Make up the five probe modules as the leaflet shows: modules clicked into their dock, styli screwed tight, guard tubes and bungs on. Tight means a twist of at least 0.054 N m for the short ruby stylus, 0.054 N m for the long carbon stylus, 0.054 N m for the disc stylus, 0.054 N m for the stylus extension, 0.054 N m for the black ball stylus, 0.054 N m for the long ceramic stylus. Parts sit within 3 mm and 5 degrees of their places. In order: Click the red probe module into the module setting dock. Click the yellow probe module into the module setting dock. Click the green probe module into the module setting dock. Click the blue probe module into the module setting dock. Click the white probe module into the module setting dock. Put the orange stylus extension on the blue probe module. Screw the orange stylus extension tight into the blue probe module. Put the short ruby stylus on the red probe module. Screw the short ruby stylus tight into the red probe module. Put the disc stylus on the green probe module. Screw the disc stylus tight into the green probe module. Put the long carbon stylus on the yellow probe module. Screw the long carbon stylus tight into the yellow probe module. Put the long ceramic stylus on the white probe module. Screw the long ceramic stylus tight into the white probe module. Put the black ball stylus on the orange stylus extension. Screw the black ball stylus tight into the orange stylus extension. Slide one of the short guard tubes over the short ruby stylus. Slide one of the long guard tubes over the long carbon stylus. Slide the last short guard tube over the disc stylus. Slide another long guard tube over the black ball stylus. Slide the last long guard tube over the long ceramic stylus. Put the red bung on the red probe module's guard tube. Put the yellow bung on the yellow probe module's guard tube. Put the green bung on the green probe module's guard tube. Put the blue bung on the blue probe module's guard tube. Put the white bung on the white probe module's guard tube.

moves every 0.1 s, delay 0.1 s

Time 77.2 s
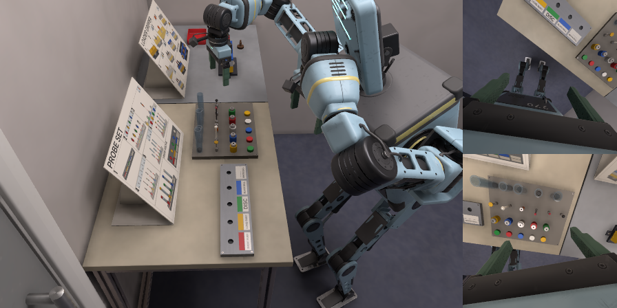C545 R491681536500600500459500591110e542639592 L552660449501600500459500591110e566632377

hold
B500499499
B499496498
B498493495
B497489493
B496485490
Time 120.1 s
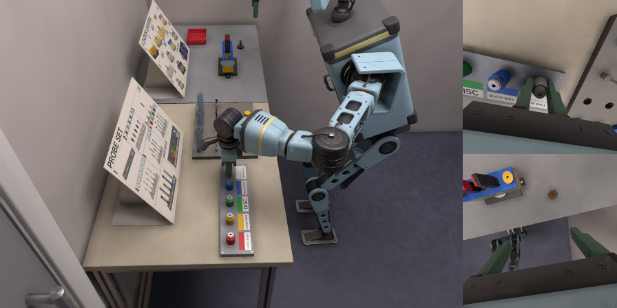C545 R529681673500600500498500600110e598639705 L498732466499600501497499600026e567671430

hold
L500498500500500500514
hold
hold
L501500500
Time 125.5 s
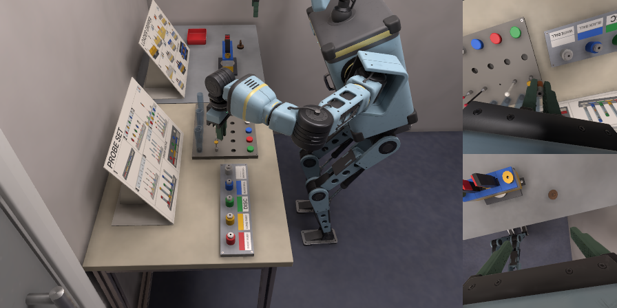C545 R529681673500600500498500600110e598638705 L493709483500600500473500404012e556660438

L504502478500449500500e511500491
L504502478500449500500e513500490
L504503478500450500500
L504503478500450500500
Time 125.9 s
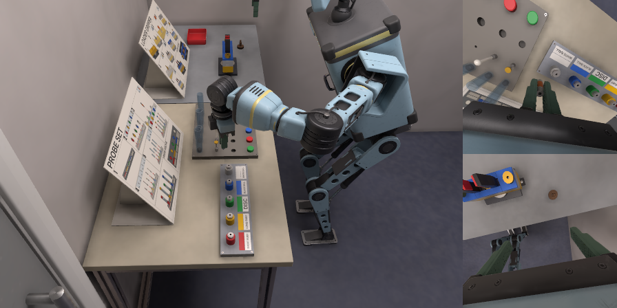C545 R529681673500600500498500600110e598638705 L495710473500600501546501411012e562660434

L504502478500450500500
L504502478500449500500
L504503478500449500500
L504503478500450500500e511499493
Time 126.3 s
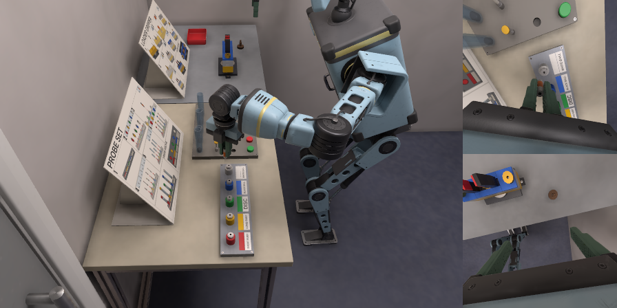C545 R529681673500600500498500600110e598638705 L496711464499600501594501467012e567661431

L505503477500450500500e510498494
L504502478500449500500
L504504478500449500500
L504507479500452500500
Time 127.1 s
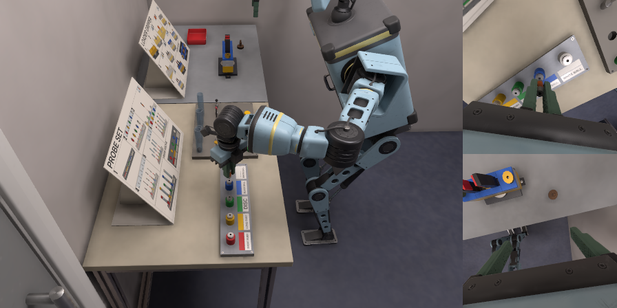C545 R529681673500600500498500600110e598639705 L499718449500600501570500571012e573664427

hold
hold
L500502501500500500500
L499505501
L499506501
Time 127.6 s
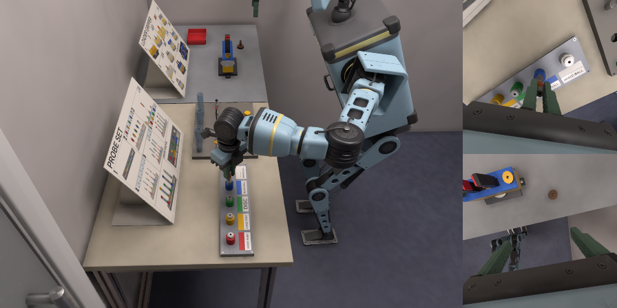C545 R529681673500600500498500600110e598638705 L499720449499600501570500571012e573664427

L500505500500504500500
L500503500500524500500e500498500
L501503500500546500500
L501503500500556500500
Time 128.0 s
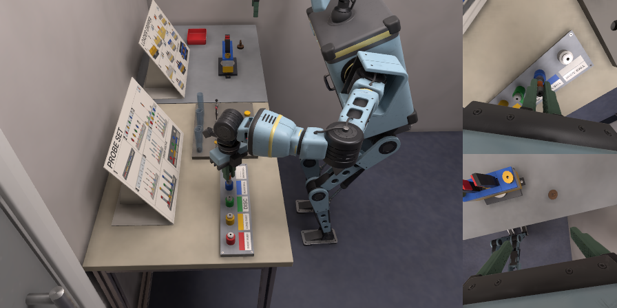C545 R529681673500600500498500600110e598639705 L499720450499600500590500543012e573664427

L501503500500558500500
L501502500500559500500
L501502500500559500500e499499500
L500502500500559500500
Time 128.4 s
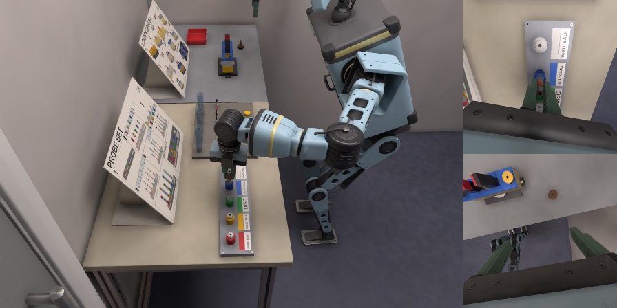C545 R529681673500600500498500600110e598639705 L499720450499600500592501461012e573664427

L500502499500560500500
L500502499500559500500
L500502499500559500500e500499500
L500502499500559500500
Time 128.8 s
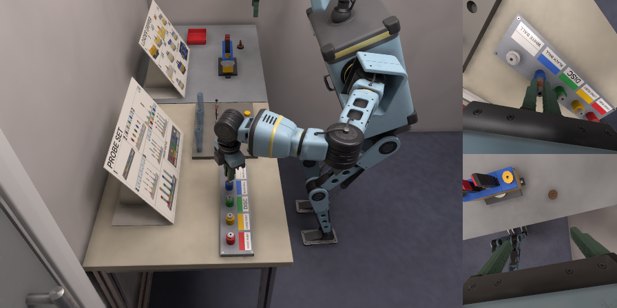C545 R529681673500600500498500600110e598639705 L499720449500600500529501404012e573665427

L500502499500559500500
L500502499500559500500
L499502499500559500500
L499502499500559500500e500499500
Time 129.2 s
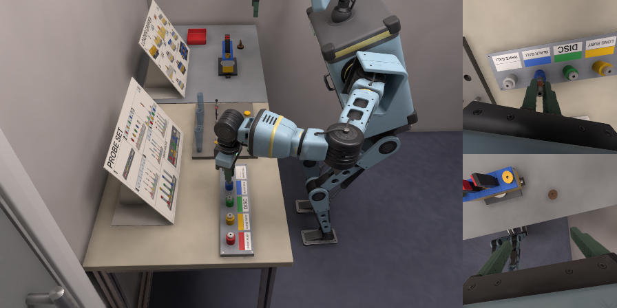C545 R529681673500600500498500600110e598638705 L499721449500600500445500416012e573665427

L499502500500558501500
L499502500500559501500
L499502500500559500500
L499502500500559500500e500499500
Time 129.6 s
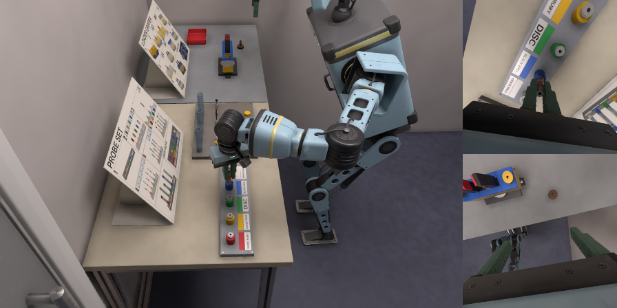C545 R529681673500600500498500600110e598638705 L499721449499600501401499487012e573665426

L499502500500559500500
L499502500500558500500
L499502500500558500500
L499502500500559500500
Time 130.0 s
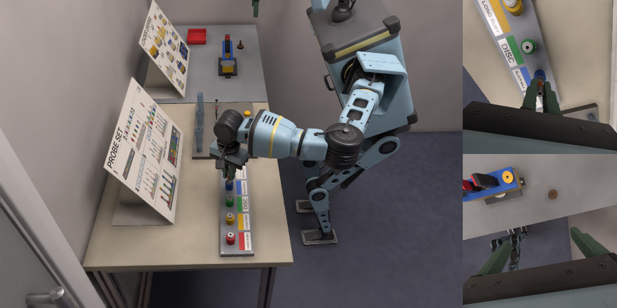C545 R529681673500600500498500600110e598639705 L499721449500600501426499567012e573665427

L499502501500559501500e500497500
L500502501500559501500
L500502501500555500500
L500502500500534500500
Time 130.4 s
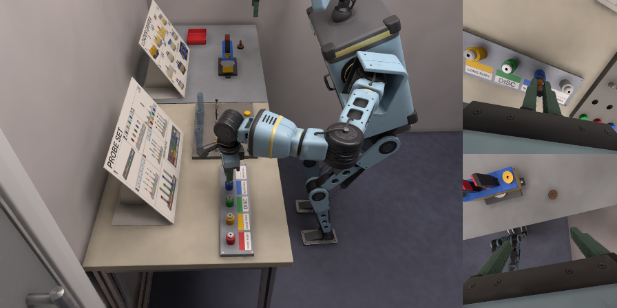C545 R529681673500600500498500600110e598638705 L499721449499600501501499600012e573665427

L500502500500513500500
hold
hold
L500501500500475500515
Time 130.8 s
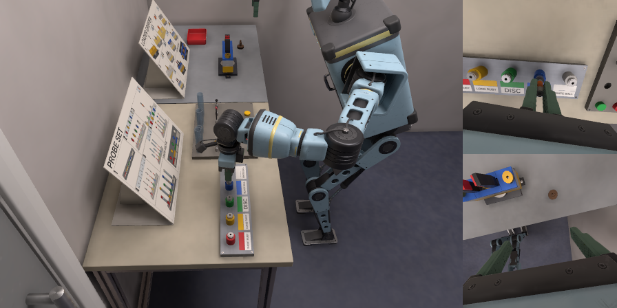C545 R529681673500600500498500600110e598638705 L499721449499600501513499599012e573665427

L501501500500450500507
L501500500500440500500
L500500500500440500500e500497500
L500500500500440500500
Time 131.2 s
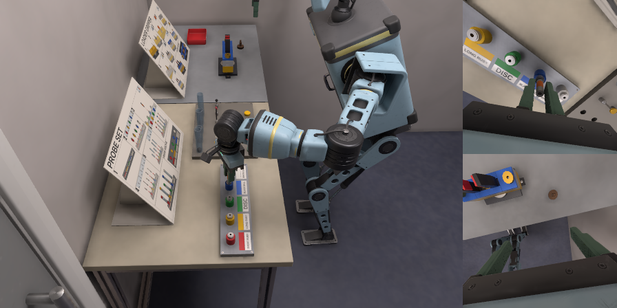C545 R529681673500600500498500600110e598638705 L499721449500600500438499579019e573665427

L500499500501441500500
L500500500501440500500
L500500500500440500500e500498500
L500500500500441500500
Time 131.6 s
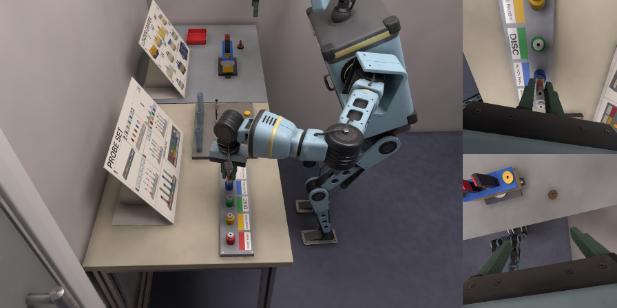C545 R529681673500600500498500600110e598639705 L499721449500600501400500502019e573665427

L500500500500441500500
L500501500500440500500
L500500500500440500500e500498500
L500500500500441500500
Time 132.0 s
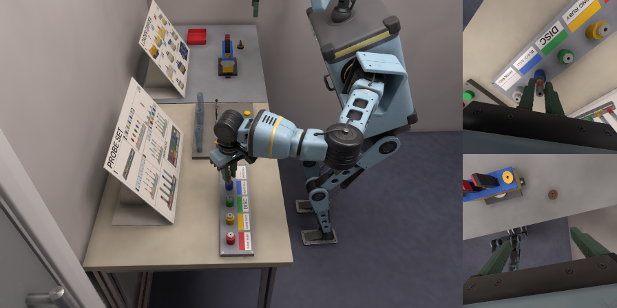C545 R529681673500600500498500600110e598638705 L499721449500600501435500424019e573665427

L500500500500441500500
L500500500500440500500
L500500500500440500500e500497500
L500500500500441500500
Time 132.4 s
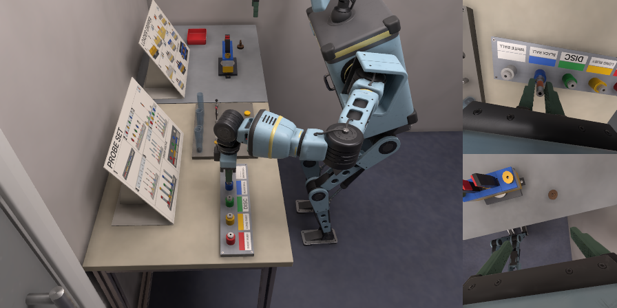C545 R529681673500600500498500600110e598638705 L499721449500600501517501402019e573665427

L500500500500441500500
L500500500500440500500
L500500499500440500500
L500500500500441500500e500497500
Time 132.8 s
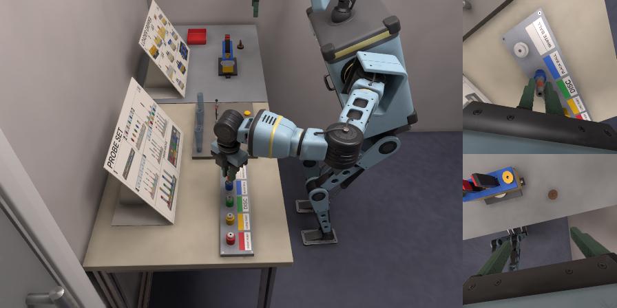C545 R529681673500600500498500600110e598638705 L499721449499600500587501451019e573665427

L500500500500441500500
L500500500500440500500
L500500500501440500500
L500500500501440500500e500498500
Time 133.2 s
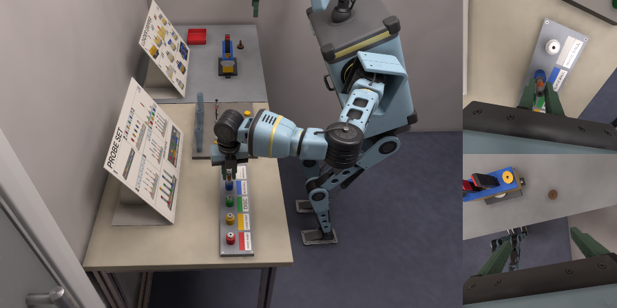C545 R529681673500600500498500600110e598639705 L499721449499600501593500536019e573665427

L500500500500445500481
L500500500500465500500
hold
L500500500500498500500
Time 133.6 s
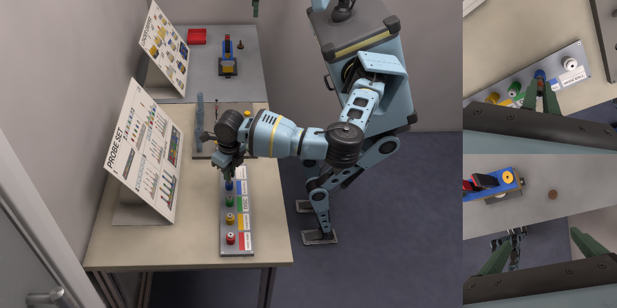C545 R529681673500600500498500600110e598638705 L499721449499600501562500579012e573664427

L500500500500504500500
L500500500500525500500
L500500500500547500500
L500500500500557500500
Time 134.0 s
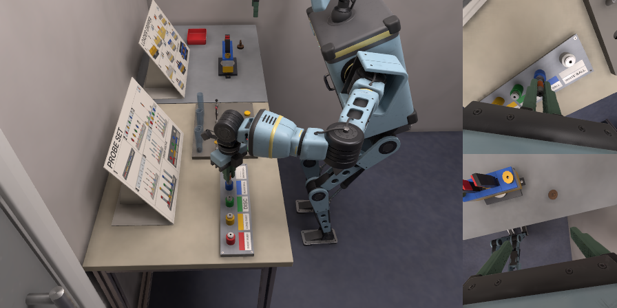C545 R529681673500600500498500600110e598638705 L499721449499600501585500552012e573665427

L500500500500559500500e500498500
L500500500499560500500
L500500500499560500500
L500500500500559500500
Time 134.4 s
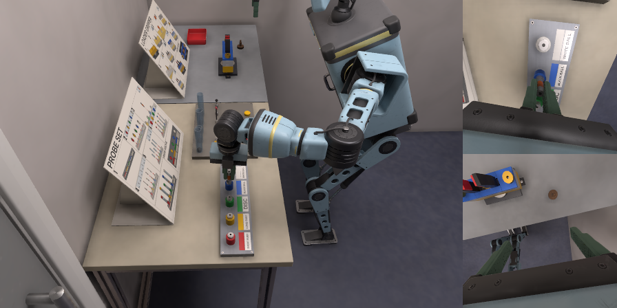C545 R529681673500600500498500600110e598638705 L499721449500600501595500467012e573664427

L500500500500559500500
L500500500500560501500e502498499
L500500500500560501500
L500500500500559500500
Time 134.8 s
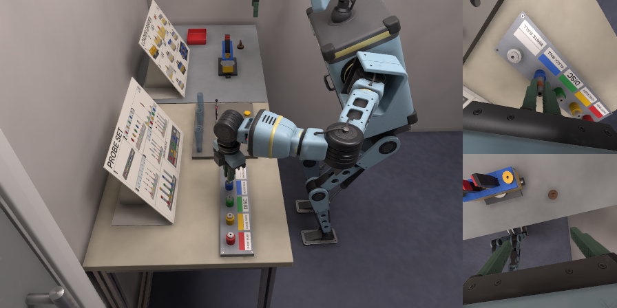C545 R529681673500600500498500600110e598639705 L499721449499600501535501406012e573664427

L500500500500559500500
L500500500500560500500
L500500500500560501500e502498499
L500500500500560501500
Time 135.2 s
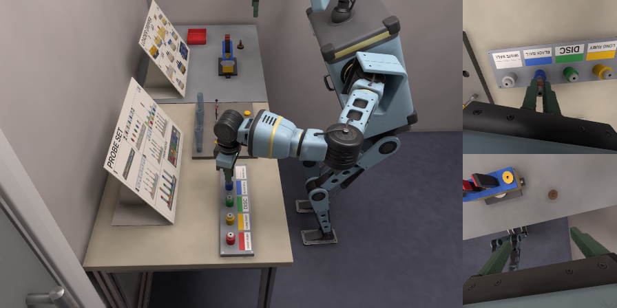C545 R529681673500600500498500600110e598639705 L499721449499600501450500413012e573665426

L499500500500560500500
L499500500500560500500
L500500500500559500500
L500500500500559501500e500498500
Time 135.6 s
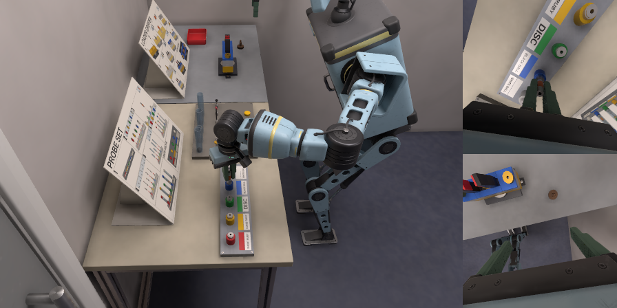C545 R529681673500600500498500600110e598639705 L499721449500600501401500484012e573666426

L500500500500559500500
L500501500500560500500
L500501500500560500500
L500501500500560500500
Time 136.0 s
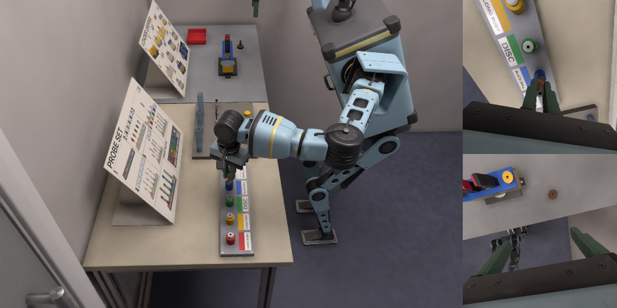C545 R529681673500600500498500600110e598638705 L499721449499600501425499566012e573666426

L500501500500560500500e500498500
L500501500500559500500
L500500500499555500500
L500500500500535500500
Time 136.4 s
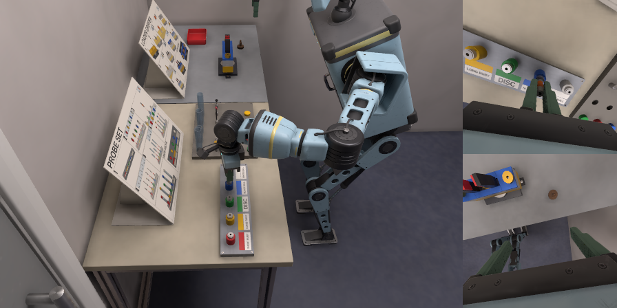C545 R529681673500600500498500600110e598638705 L499721449499600501501499600012e573665427

L500500500500513500500
hold
hold
L500500500500476500515
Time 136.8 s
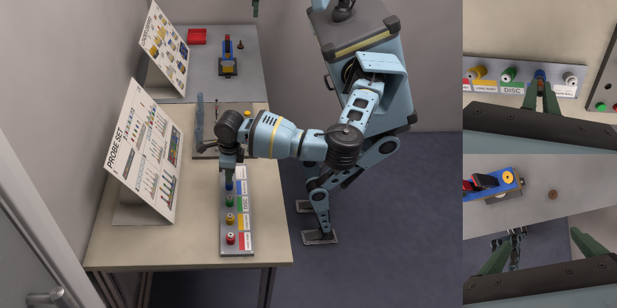C545 R529681673500600500498500600110e598638705 L499721449499600501512499599012e573666426

L500500500500451500507
L500500500500441500500e500497500
L500500500500441500500
L500500500500440500500
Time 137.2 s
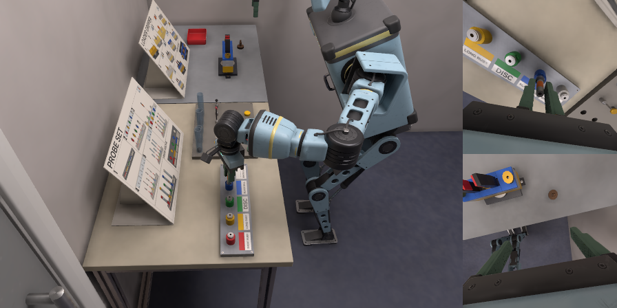C545 R529681673500600500498500600110e598638705 L499721449499600500439499579019e573665427

L500500500500440500500
L500500500500440500500
L500500500500440500500e500497500
L500500500500441501500
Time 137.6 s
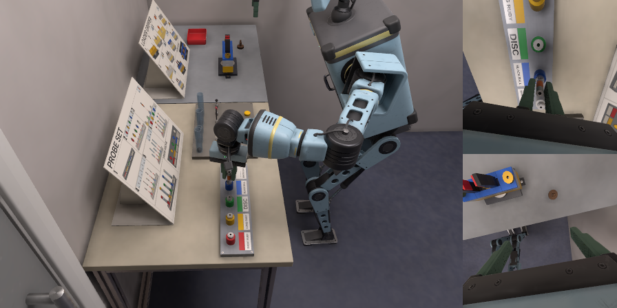C545 R529681673500600500498500600110e598638705 L499721449500600500400500502019e573665427

L500499500500441501500
L500500500501440500500
L500501500501440500500e500498500
L500500500500441500500
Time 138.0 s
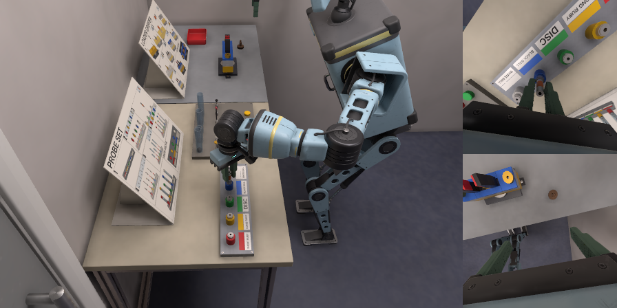C545 R529681673500600500498500600110e598638705 L499721449500600501435500424019e573665427

L500499500500441500500
L500500500500440500500
L500500500500440500500e500498500
L500501500500441500500
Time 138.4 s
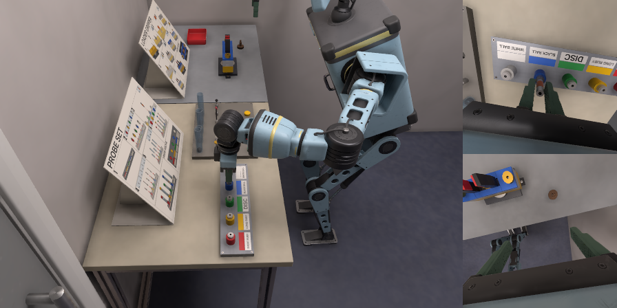C545 R529681673500600500498500600110e598638705 L499721449500600501518501402019e573665427

L500500500500441500500
L500500500500440500500
L500500500500440500500e500498500
L500500500500441500500
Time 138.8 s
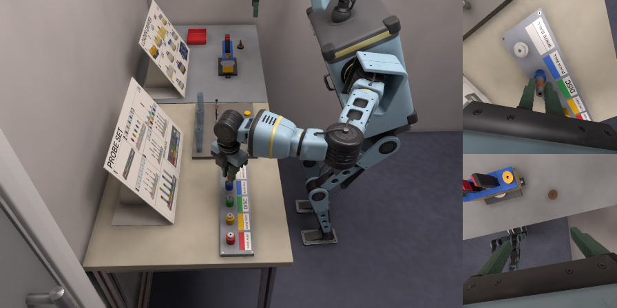C545 R529681673500600500498500600110e598638705 L499721449500600500587501451019e573665427

L500500500500441500500
L500500500500440500500
L500500500500440500500e500498500
L500500500500440500500
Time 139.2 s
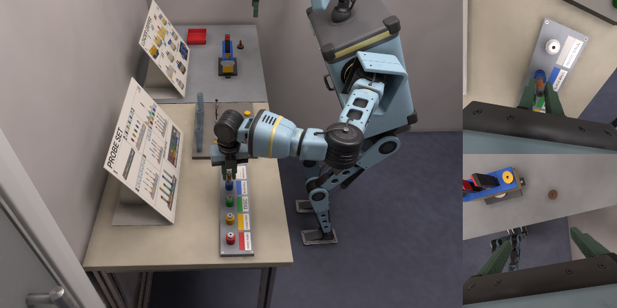C545 R529681673500600500498500600110e598639705 L499721449500600500593500536019e573664427

L500500500501445500481
L500500500501465500500
L500500500500487500500
hold
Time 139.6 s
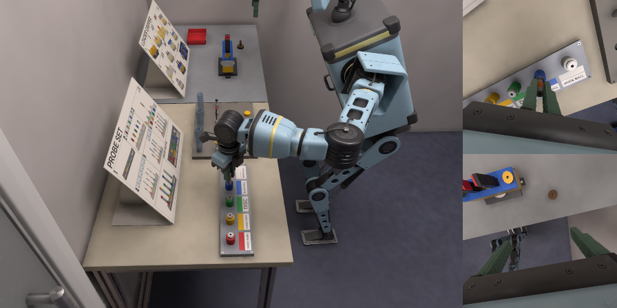C545 R529681673500600500498500600110e598639705 L499721449499600501562500579012e573665427

L500500500500504500500
L500500500500525500500
L500500500500547500500e500498500
L500500500500557500500
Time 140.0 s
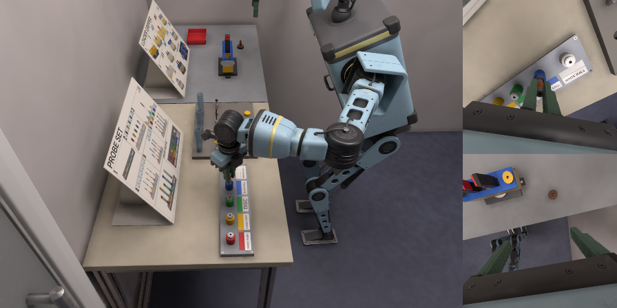C545 R529681673500600500498500600110e598639705 L499721449500600501585500552012e573664427

L500500500500559500500
L500500500499560500500
L500500500500560500500e500499500
L500500500500559500500
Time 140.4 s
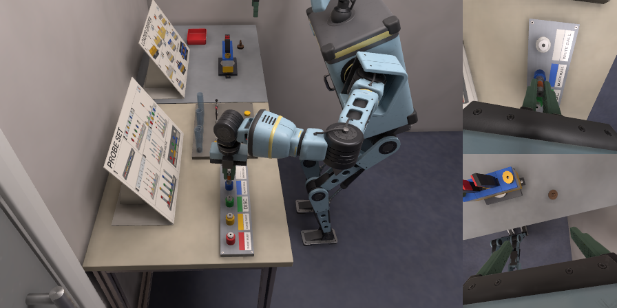C545 R529681673500600500498500600110e598639705 L499721449500600501595500468012e573665427

L500500500500559500500
L500500500500560500500
L500500500500560500500e500498500
L500500500500560501500
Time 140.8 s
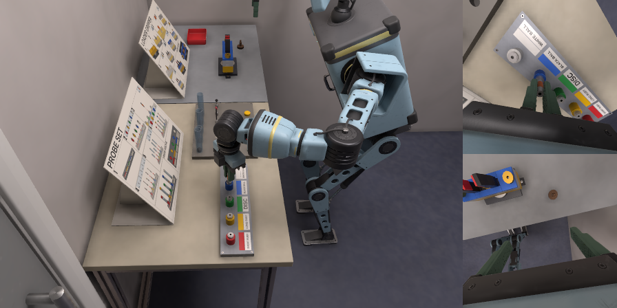C545 R529681673500600500498500600110e598639705 L499721449500600500535500406012e573665427

L499500500500559500500
L499500500500559500500
L500500500500560500500
L500500500500560501500e502499499
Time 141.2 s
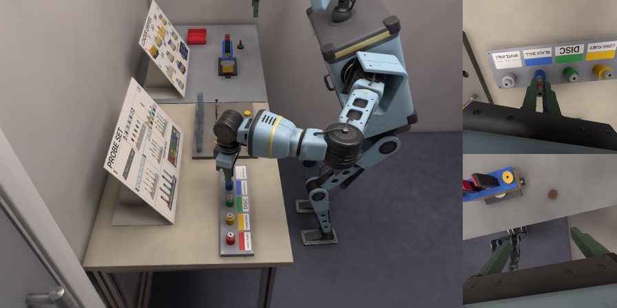C545 R529681673500600500498500600110e598639705 L499721449500600500450500413012e573665427

L500500500500559500500
L499500500500559500500
L499500500500560500500
L500500500500560500500e499499500
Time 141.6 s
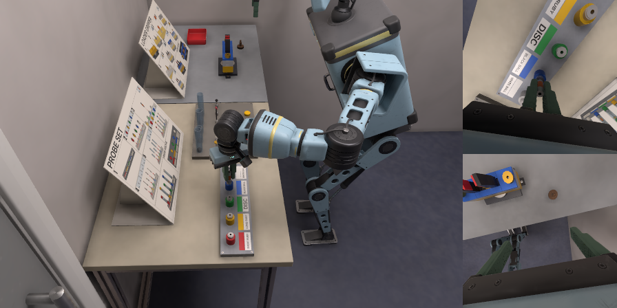C545 R529681673500600500498500600110e598638705 L499721449500600500401500484012e573666427

L500500500500560500500
L500500500500559500500
L500500500500559500500
L500500500500560500500e500498500
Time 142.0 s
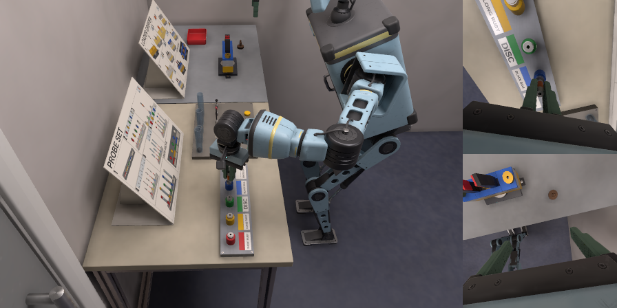C545 R529681673500600500498500600110e598639705 L499721449499600500425499566012e573666426

L500500500500560500500
L500500500500559500500
L500500500500555500500
L500500500500535500500
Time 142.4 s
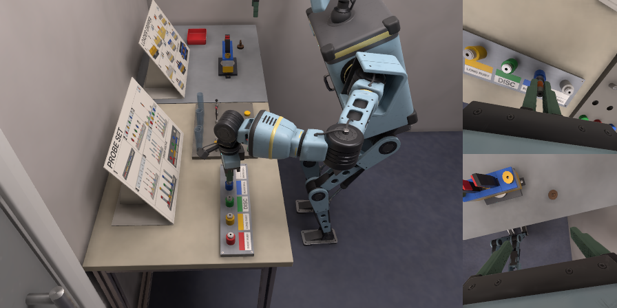C545 R529681673500600500498500600110e598639705 L499721449499600501501499600012e573666426

L500500500500513500500
hold
hold
L500500500500476500515
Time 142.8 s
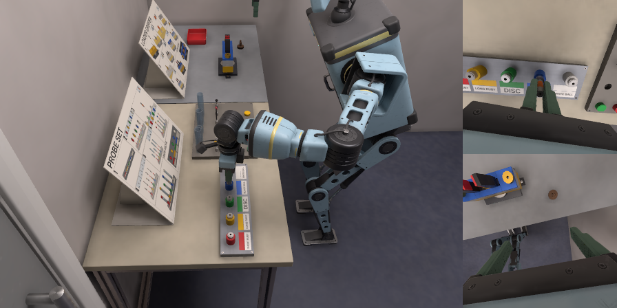C545 R529681673500600500498500600110e598639705 L499721449499600501512499599012e573666426

L500500500500451500507e500497500
L500500500500441500500
L500500500500441500500
L501500500500441500500
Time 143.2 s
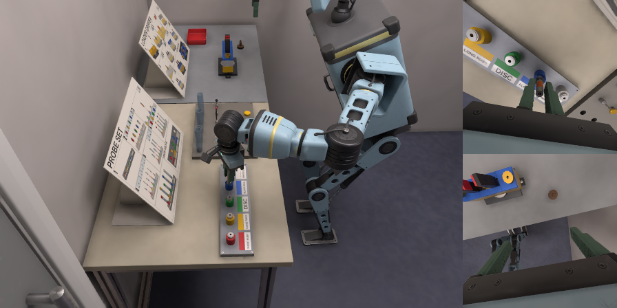C545 R529681673500600500498500600110e598639705 L499721449499600500438499579019e573665426

L500500500500440500500e501498500
L500500500500440500500
L500500500500440500500
L500501500500441500500
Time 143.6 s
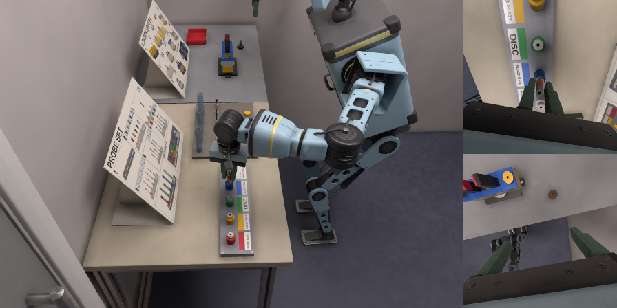C545 R529681673500600500498500600110e598638705 L499721449500600500400500502019e573665427

L500500500500441501500e499498500
L500500500500440501500
L500499500501440500500
L500499500501440500500
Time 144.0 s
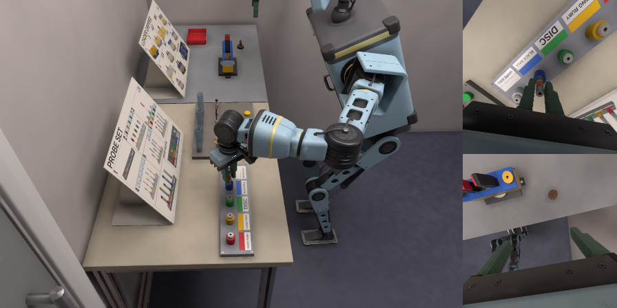C545 R529681673500600500498500600110e598639705 L499721449500600500435500424019e573665427

L500501500500440500500e500497500
L500500500499441500500
L500499500500441500500
L500500500500440500500
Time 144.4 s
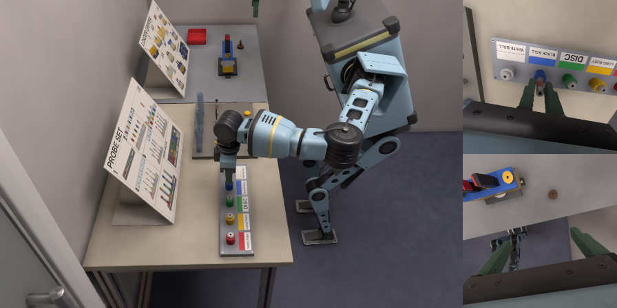C545 R529681673500600500498500600110e598639705 L499721449500600500517500401019e573665427

L500501500500440500500
L500500500500441500500e500497500
L500500500500441500500
L500500500500440500500
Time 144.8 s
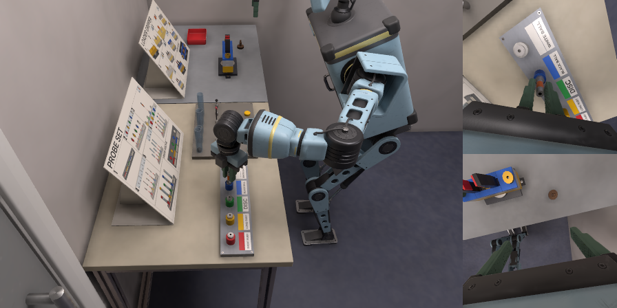C545 R529681673500600500498500600110e598639705 L499721449500600501587500451019e573664427

L500500500500440500500
L500500500500441500500
L500500500500441500500e500497500
L500500500500440500500
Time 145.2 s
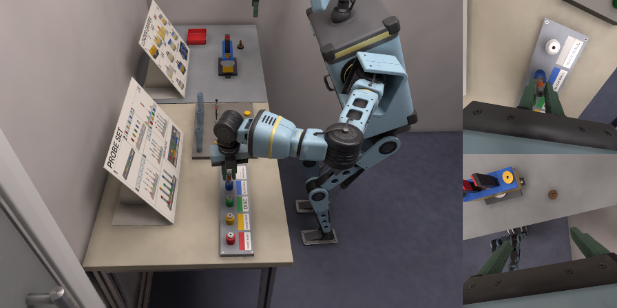C545 R529681673500600500498500600110e598639705 L499721449500600501593500536019e573664427

L500499500500444500482
L501501500500465500500
L500500500500487500500
hold
